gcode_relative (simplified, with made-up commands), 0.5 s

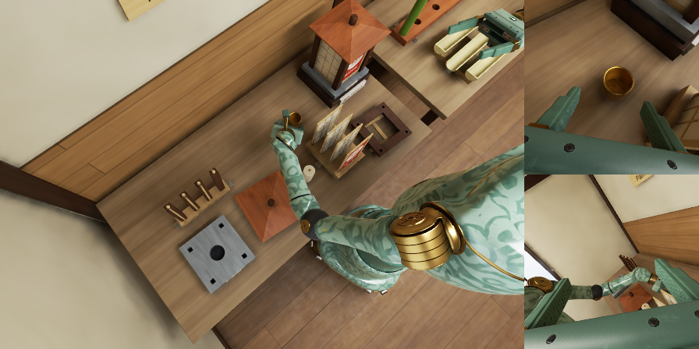R 393 -125 567, 15 99 -7, 92 -17 -35, 110. L 571 229 86, 53 -48 -70, -67 -74 0, 80. Base. Camera 132 575 1215, 26 -13 -96, -44 -90 1

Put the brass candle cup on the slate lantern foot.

T2 G91 G1 X10.2 Y-18.6 Z1.7 A0.0 B0.0 C-3.5 S80.1
